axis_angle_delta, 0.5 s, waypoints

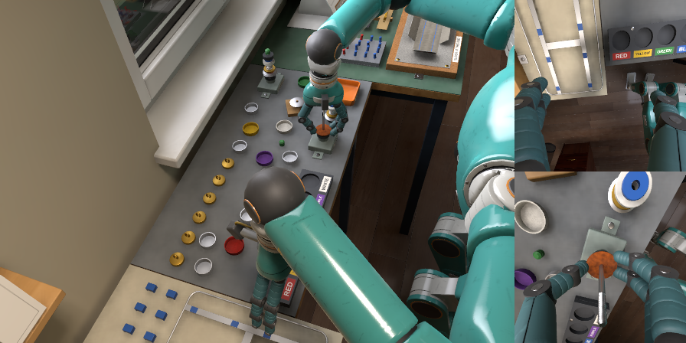R 473 10 53, 0 0 -100, -86 -50 0, 30, tips 0 -23 145, 12 24 147, -12 24 146. L 331 460 175, 0 0 -100, 0 -100 0, 126, tips 0 75 145, 12 -74 147, -12 -74 147. Base. Camera 154 717 834, 39 -51 -77, -86 -50 -11

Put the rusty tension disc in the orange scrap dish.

right position: 0.0 0.0 3.9; gripper: 1.4; thumb: 0.0 1.3 -0.5; index: 0.0 -1.1 -0.3; middle: 0.0 -0.9 -0.3
left position: 0.0 0.0 0.0
base: 0.0 0.0 0.0
